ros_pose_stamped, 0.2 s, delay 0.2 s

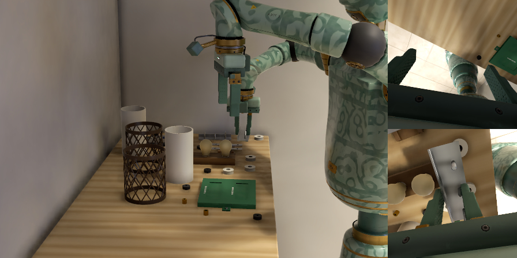R 318 -389 1021, 0 0 -100, -95 32 0, 28. L 517 253 1280, 0 0 -100, 0 -100 0, 110. Base. Camera 802 1509 1593, -15 -95 -28, -99 16 0
right_pose: {position: {x: 0.3182, y: -0.3895, z: 1.0212}, orientation: {x: 0.582, y: -0.813, z: 0.001, w: 0.002}}
right_gripper: {position: 0.0283}
left_pose: {position: {x: 0.5172, y: 0.2526, z: 1.2796}, orientation: {x: -1.000, y: 0.000, z: 0.000, w: 0.000}}
left_gripper: {position: 0.1100}
base: {forward: 0.0000, left: 0.0000, turn_left: 0.000}

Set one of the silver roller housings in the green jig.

right_pose: {position: {x: 0.3803, y: -0.2852, z: 1.0197}, orientation: {x: 0.596, y: -0.803, z: 0.000, w: 0.000}}
right_gripper: {position: 0.0196}
left_pose: {position: {x: 0.5170, y: 0.2527, z: 1.2797}, orientation: {x: -1.000, y: 0.000, z: 0.000, w: 0.000}}
base: {forward: 0.0000, left: -0.0001, turn_left: 0.000}
